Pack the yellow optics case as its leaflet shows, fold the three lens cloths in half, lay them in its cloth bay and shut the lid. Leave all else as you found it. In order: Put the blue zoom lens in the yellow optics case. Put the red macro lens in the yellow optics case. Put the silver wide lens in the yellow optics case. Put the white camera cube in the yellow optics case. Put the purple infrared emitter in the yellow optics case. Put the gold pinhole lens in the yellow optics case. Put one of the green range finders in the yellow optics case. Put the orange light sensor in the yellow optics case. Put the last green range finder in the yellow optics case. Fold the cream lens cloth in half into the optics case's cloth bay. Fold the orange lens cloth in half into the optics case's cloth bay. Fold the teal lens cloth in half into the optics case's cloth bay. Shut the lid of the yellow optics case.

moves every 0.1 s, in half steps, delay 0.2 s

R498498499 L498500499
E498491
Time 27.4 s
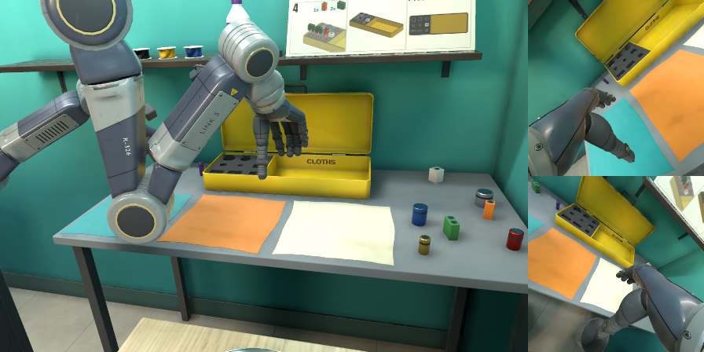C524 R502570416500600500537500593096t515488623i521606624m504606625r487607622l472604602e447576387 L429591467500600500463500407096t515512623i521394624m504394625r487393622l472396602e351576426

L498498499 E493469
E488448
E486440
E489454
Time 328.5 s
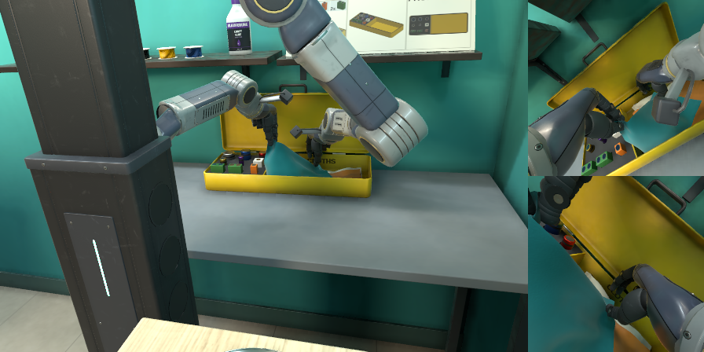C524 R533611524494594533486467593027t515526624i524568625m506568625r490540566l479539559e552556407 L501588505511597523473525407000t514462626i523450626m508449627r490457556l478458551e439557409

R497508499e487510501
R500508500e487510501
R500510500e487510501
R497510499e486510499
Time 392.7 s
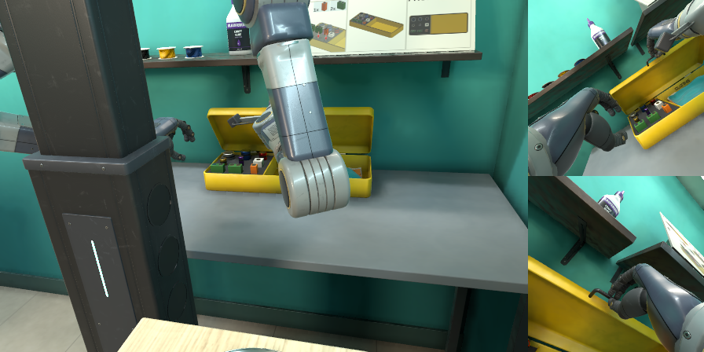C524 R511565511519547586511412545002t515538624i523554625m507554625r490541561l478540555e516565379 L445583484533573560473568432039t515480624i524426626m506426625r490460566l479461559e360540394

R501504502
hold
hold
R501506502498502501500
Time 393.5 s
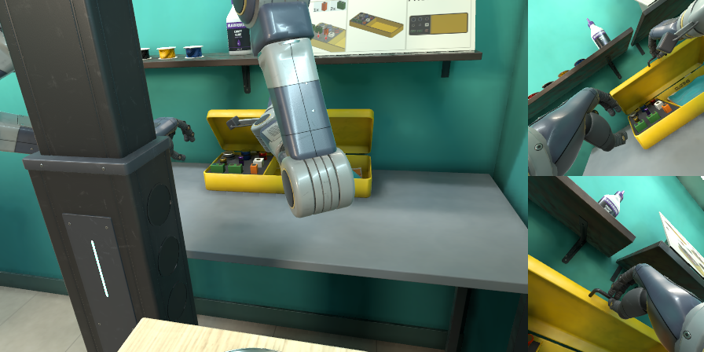C524 R511566509520547586511412546002t515538624i523554625m507554625r490541561l478540556e518564378 L445583484533573560473568432039t515480624i524426626m506426625r490460566l479461559e360540394

R499526489
R499526489496500500500
R499528489
R498528492495500503500
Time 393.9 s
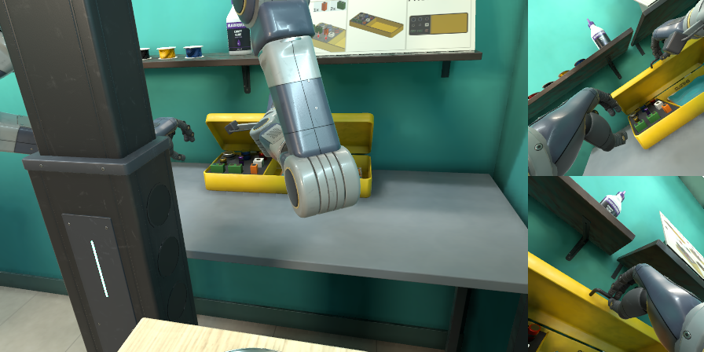C524 R510569506520549585511413548002t515537624i523555625m507554625r490541561l478540556e519563375 L445583483533573560473568432039t515480624i524426626m506426625r490460566l479461559e360540394

R498528492
R500530491496500500500
R499530494496500500500
R499530494494500501500t501506498i500498500m500499500
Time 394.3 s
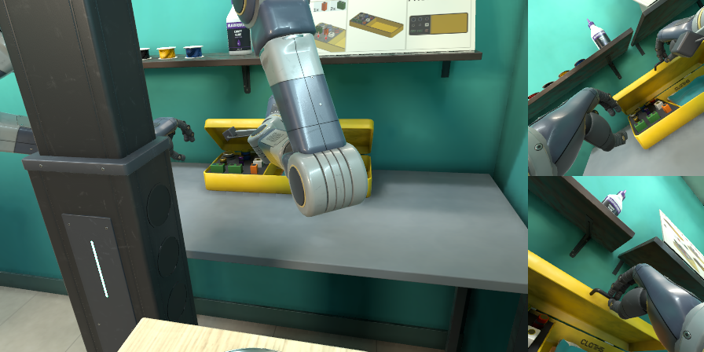C524 R509572502520551584512414549002t515537624i523554625m507554624r490541561l478540556e520561373 L445583483533573560473568432039t515480624i524426626m506426625r490460566l479461559e360540394

R499530494e510494497
R499528494496500500500t501509498i499496499m499498500l501500499e512496500
R499526494497500502500t501509498i499494498m499495499r500500499
R499522494497500502500
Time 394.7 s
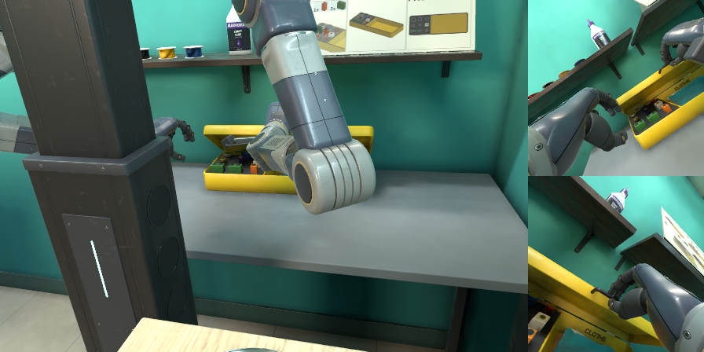C524 R509577498520553582512415552004t515537624i524556626m507556625r490541561l478540556e522559371 L445583483533573560473568432039t515480624i524426626m506426625r490460566l479461559e360540394

R499516494t501512496i499492497m500492497r500500498l500501499
R498512497498500501500t501514495i498492497l500501498
R499508498t502515494m500492496r500501498
Rt502516494i498492497m499492496
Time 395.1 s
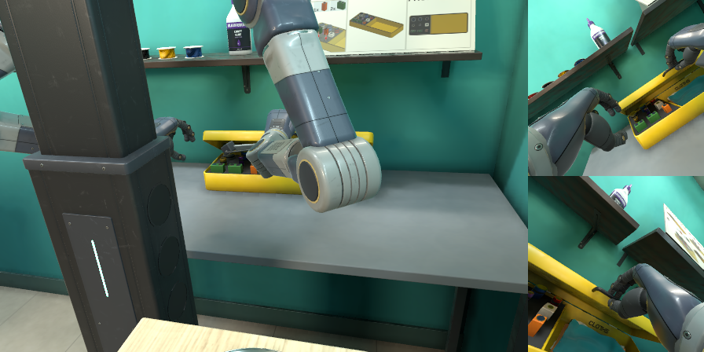C524 R508581497519555581513417554002t515537624i524554625m506554625r490541560l479541554e524558370 L445583484532573560473568432039t515480624i524426626m506426625r490460566l479461559e360540394

hold
Rt502517494i498491497m499491496r499500498l500500499
Rt502518493m499491495r499501498
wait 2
R498502497t502519493r500500499l500501499
R497506495
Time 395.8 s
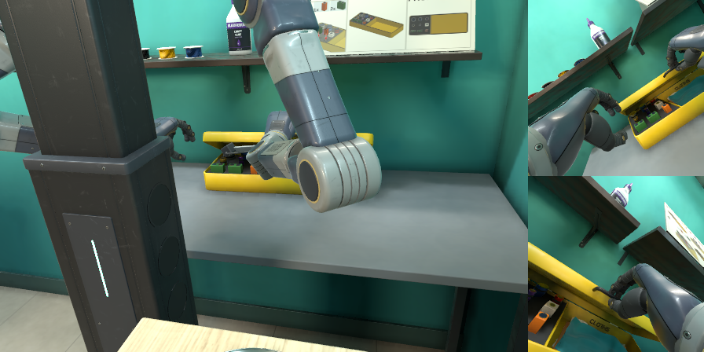C524 R508582496519555581513417554000t515538624i523553625m506553625r490543557l478541552e524558370 L445583484532573560473568432039t515480624i524426626m506426625r490460566l479461559e360540394

R498510492
R497512490497498499500
R496516489
R497520486496500500500
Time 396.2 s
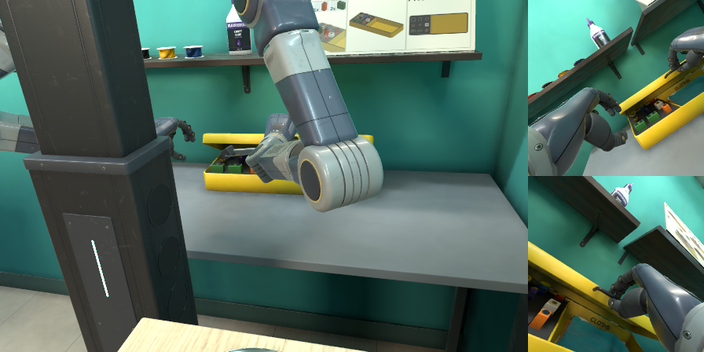C524 R508584495519556581513417554000t515538624i523553625m506554625r490543556l478542551e524558370 L445583484532573560473568432039t515480624i524426626m506426625r490460566l479461559e360540394

R496522484
R497522486497500502500
R497522486497500502500
R497522486496500500500
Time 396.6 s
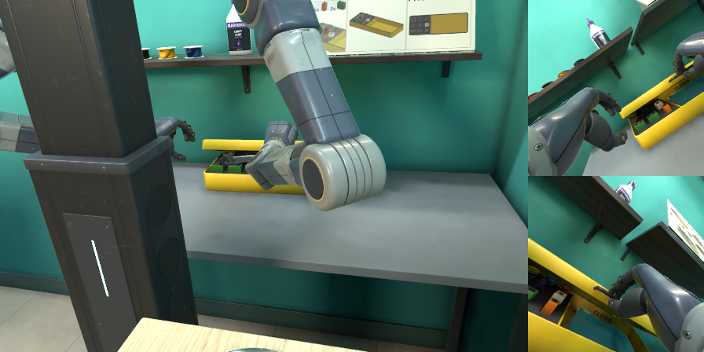C524 R507589493519558580513418556000t515538624i523553625m506554625r490543556l478542551e525557369 L445583484532573560473568432039t515480624i524426626m506426625r490460566l479461559e360540394

R496524489496500500500
R496524489496500500500
R496522489497500502500e506500503
R497522490497500502500e506500503
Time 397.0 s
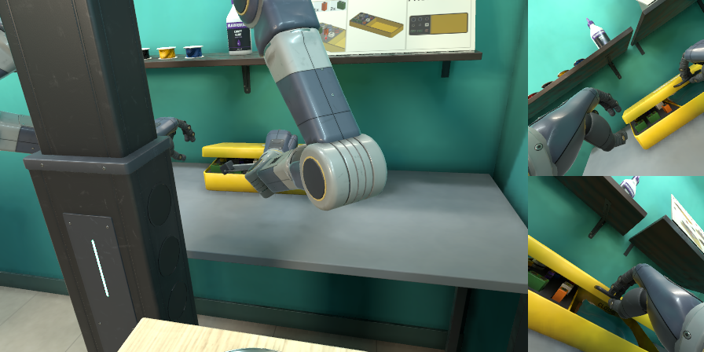C524 R507594491518560578513420559000t515538624i523553625m506554625r490543556l478542551e525557369 L446583484532573560473568432039t515480624i524426626m506426625r490460566l479461559e360540394

R497522490496500500500e502500503
R497524490496500500500
R497522490i498490496
R498518492497500502500
